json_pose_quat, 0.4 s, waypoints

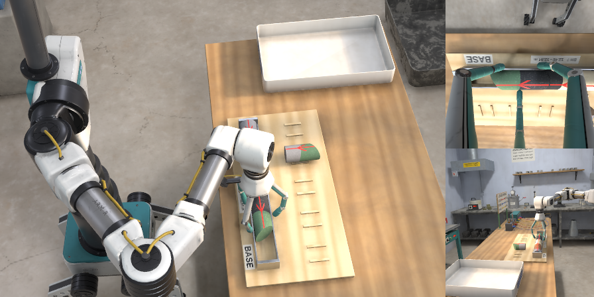R 508 -231 843, 0 -1 -100, 45 89 -1, 82, tips 0 -45 199, 44 26 199, -40 23 199. Camera 470 -1030 2228, -3 59 -80, 100 -3 -6
{"arm": {"position": [0.508, -0.231, 0.843], "rotation": [0.001, 0.233, 0.972, -0.006], "gripper": 0.082, "thumb": [0.000, -0.045, 0.199], "index": [0.044, 0.026, 0.199], "middle": [-0.040, 0.023, 0.199]}}

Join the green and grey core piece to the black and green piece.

{"arm": {"position": [0.508, -0.231, 0.846], "gripper": 0.083, "thumb": [0.000, -0.047, 0.200], "index": [0.042, 0.024, 0.199], "middle": [-0.042, 0.024, 0.199]}}
